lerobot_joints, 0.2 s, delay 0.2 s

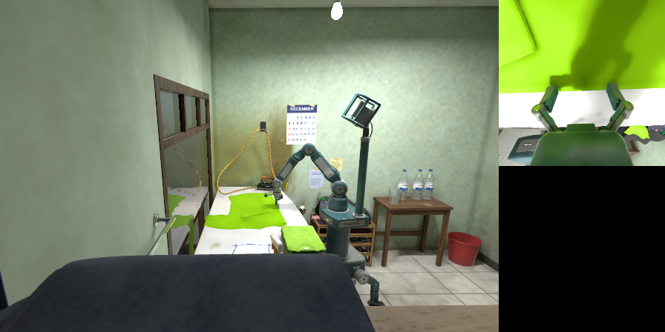R joints 23 33 113 0 34 -18, 445 -175 15, -1 1 -100, -9 -100 -1, 70. Base. Camera 1004 1718 789, -17 -96 -22, -98 18 -1
{"j1.pos": 22.5, "j2.pos": 32.9, "j3.pos": 113.2, "j4.pos": 0.4, "j5.pos": 34.3, "j6.pos": -17.9, "grip.pos": 100, "forward.pos": 0.0, "left.pos": 0.0, "turn_left.pos": 0.0}

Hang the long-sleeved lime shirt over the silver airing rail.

{"j1.pos": 22.5, "j2.pos": 34.4, "j3.pos": 113.4, "j4.pos": 0.4, "j5.pos": 32.6, "j6.pos": -17.9, "grip.pos": 100, "forward.pos": 0.0, "left.pos": 0.0, "turn_left.pos": 0.0}
